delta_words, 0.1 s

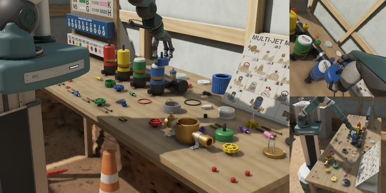R 70 343 1494, 0 100 -1, 66 0 75, 51, tips 15 14 124, 24 80 125, 6 80 125. Base. Camera 504, 0 32 95, 100 -1 0

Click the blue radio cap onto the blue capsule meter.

R left 12 up 1 away 30 ccw 2 close 15t502514499i499493499m500493498 B500500500
